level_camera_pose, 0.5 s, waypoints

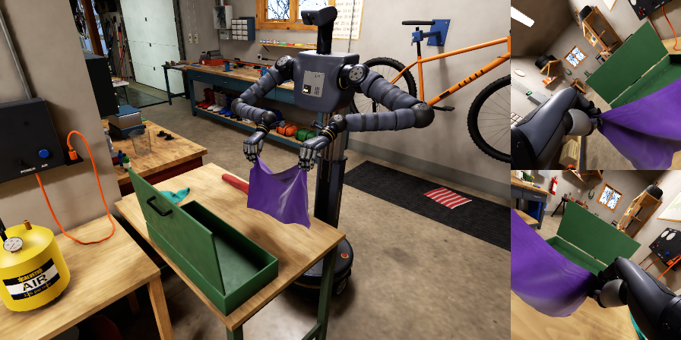R -19 618 1279, -7 94 -33, -67 -29 -69, 0, tips 18 41 124, 22 51 126, 7 47 125, -12 47 122, -28 49 109. L 170 541 1052, -30 90 -31, 74 42 53, 0, tips 15 -43 124, 23 -53 126, 3 -48 125, -13 -47 122, -28 -49 110. Base. Camera 926, -1 46 89, 100 2 0
R495655570493594467433471431000t500500500i500500500m500500500r500500500l500500500 L543635513470590469574542553000t500500500i500500500m500500500r500500500l500500500 B500500500

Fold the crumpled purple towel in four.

R493648571474593473434463435000t502531484i498480491m497491495l500501500 L548646512476592470571537560000t504471484i496522489m501506497
